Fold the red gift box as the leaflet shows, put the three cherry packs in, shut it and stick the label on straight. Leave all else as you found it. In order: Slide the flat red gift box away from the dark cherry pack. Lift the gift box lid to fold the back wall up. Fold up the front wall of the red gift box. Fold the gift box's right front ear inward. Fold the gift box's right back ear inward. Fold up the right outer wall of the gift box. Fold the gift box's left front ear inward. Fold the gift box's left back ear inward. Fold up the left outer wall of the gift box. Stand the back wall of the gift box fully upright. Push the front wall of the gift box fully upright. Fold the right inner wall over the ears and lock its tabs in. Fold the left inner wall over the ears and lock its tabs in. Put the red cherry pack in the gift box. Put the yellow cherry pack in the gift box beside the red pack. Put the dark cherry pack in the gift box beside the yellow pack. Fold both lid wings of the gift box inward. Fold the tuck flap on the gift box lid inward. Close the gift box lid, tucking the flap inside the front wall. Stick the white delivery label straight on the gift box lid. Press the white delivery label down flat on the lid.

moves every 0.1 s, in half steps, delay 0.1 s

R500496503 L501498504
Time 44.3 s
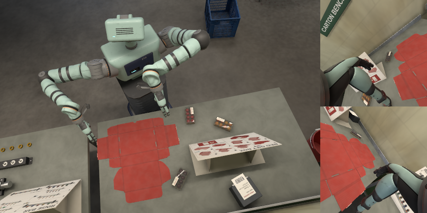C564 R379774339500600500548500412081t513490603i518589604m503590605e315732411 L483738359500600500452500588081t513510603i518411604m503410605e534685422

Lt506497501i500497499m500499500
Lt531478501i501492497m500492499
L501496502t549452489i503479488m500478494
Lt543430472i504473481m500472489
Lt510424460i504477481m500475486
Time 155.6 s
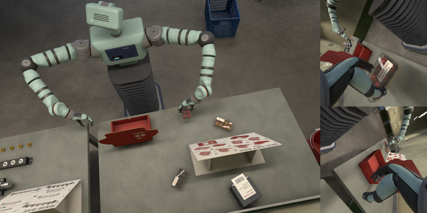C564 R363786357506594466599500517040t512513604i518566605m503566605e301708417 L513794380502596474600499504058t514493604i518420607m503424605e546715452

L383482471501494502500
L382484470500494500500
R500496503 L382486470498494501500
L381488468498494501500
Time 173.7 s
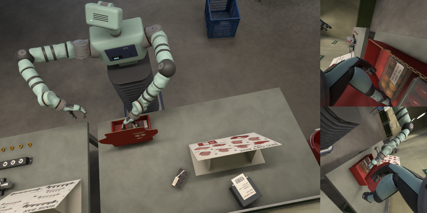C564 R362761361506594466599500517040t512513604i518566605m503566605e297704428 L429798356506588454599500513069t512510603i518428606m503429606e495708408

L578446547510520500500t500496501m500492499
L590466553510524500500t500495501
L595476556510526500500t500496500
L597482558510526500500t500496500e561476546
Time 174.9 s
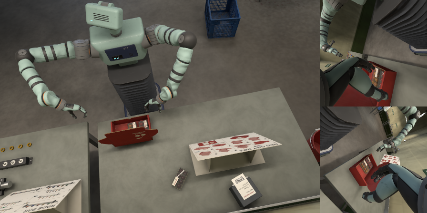C564 R362761361506594466599500517040t512513604i518566605m503566605e297704428 L467786378492594466597500477067t512500605i518422606m503421605e519692429

L503498503 B501506504
B503516512
B505526520
B507536527
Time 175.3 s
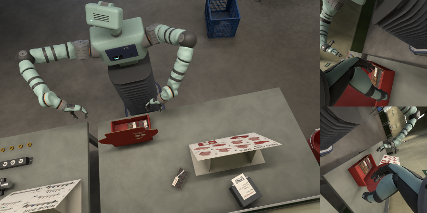C564 R368762359508594466598499519040t512513604i518566605m503566605e305704424 L473786380494594466598499480067t512500605i518422606m503421605e528692432

B509546533
B510553539
B510558544
R499496506 B510562546
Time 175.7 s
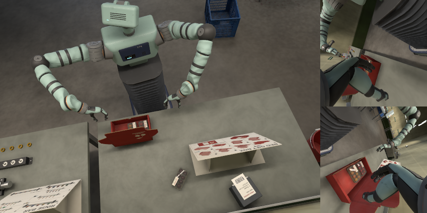C564 R411761355511594468595500532040t512513604i518566605m503566605e336704412 L512786388498594466600500492067t512500605i518422606m503421605e556692446

B510565548
B510564548
B510562546
B510558543
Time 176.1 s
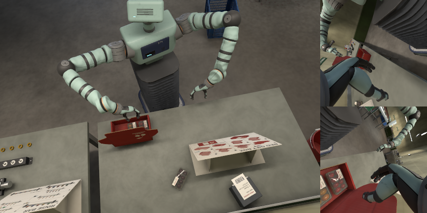C564 R452761357515594469590500543040t512513604i518566605m503566605e376704403 L549786402502594466600500505067t512500605i518422606m503421605e589692468

B509552539
B508544533
B507535526
B505526519
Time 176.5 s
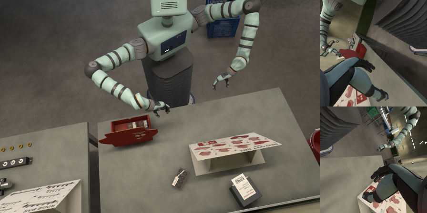C564 R492761363518594471584500554040t512513604i518566605m503566605e405704399 L582786420506594466599500517067t512500605i518422606m503421605e610692486

B503515511
B502505505
B506504506
B514511512
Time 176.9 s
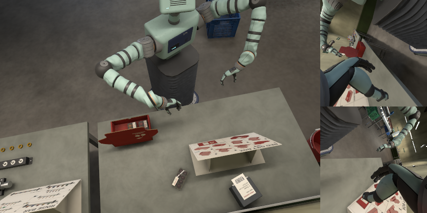C564 R499761364519594472583500556040t512513604i518566605m503566605e413704398 L587786423507594466598500519067t512500605i518422606m503421605e615692490

B523518520
B531525528
L515504503500500503500 B538531534
L507500502 B543535539
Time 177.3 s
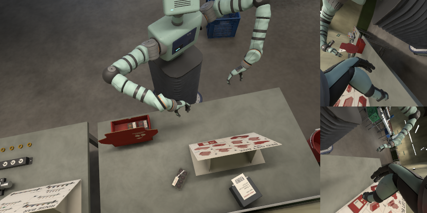C564 R521761360522594473579499562040t512513604i518566605m503566605e438704387 L606786426510594467597499526067t512500605i518422606m503421605e632693496

B546539543
B549541545
B550542546
B550542547
